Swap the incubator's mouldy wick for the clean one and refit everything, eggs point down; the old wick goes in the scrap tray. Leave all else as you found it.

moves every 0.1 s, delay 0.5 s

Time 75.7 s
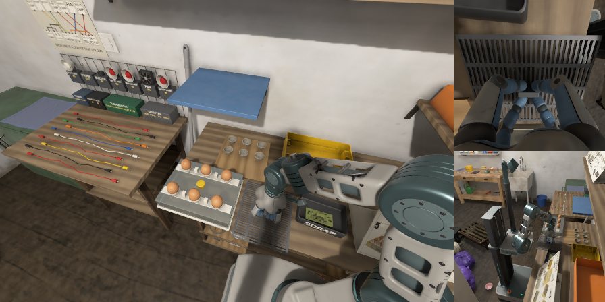C548 R539667323500600500412500453020t500480655i519500656m500519655r481500655e573554280 E518548

R509459509500506501500
R519468517499512501500
R528479526499516500500
R532486530500518500500e505504505
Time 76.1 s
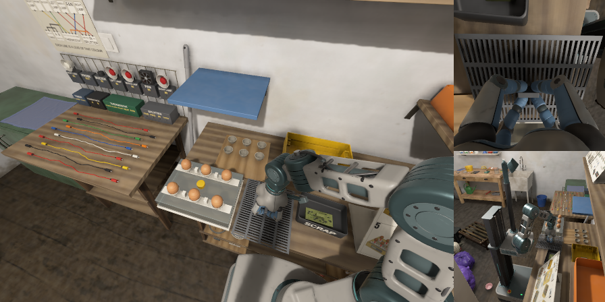C548 R540660323500600500412500453018t500481655i518500655m500518655r482500655e575553278 E518548

R530492527500519500500
R527496523501519501500
R525499525501519501500
R528500526501520500500
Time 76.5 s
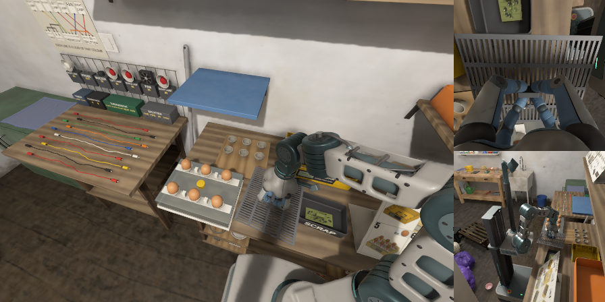C548 R545645328499600500407499464018t500481655i518500655m500518655r482500655e581550273 E518548

R529499527501520500500
R530499527501520501500
R530499528501519501500
R530500528501519500500
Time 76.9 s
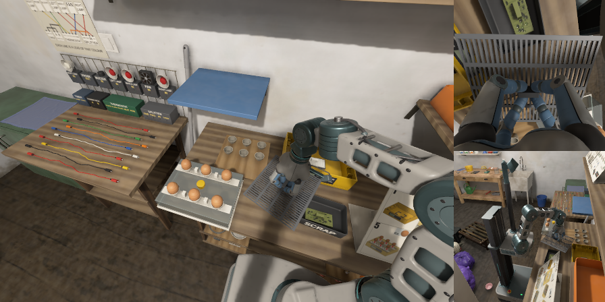C548 R557642340498600500400498491018t500481655i518500655m500518655r482500655e583551276 E518548

R529500528501520500500
R530500527501520501500
R530499527501520501500
R530499527501519500500
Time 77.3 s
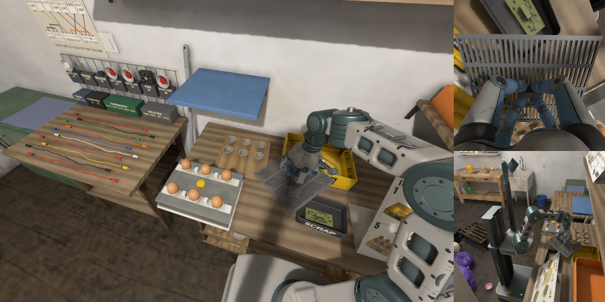C548 R569642352497600502402497520018t500481655i518500655m500518655r482500655e585554283 E518548

R526500524501519500500e508511519
R524500521500519501500e510513517
R526500524501517501500
R530501528501515500500
